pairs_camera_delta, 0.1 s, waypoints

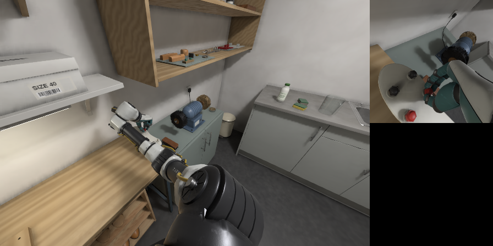R -250 37 803, -1 80 60, 35 -56 75, 9, tips 15 33 124, 23 57 125, 6 58 125, -9 41 57, -21 40 52. Base. Camera 1535, 1 -80 -60

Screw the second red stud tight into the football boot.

position x=+0 y=-1 z=-1 rotation rx=-0.2 ry=+13.2 rz=+9.1 grip=-9 thumb thumb_x=+2 thumb_y=+12 thumb_z=-3 index index_x=-1 index_y=-7 index_z=-3 middle middle_x=+0 middle_y=-7 middle_z=-3 ring ring_x=+0 ring_y=+0 ring_z=-1 little little_x=+0 little_y=+0 little_z=+1 | base forward=+0 left=+0 turn_left=+0.0
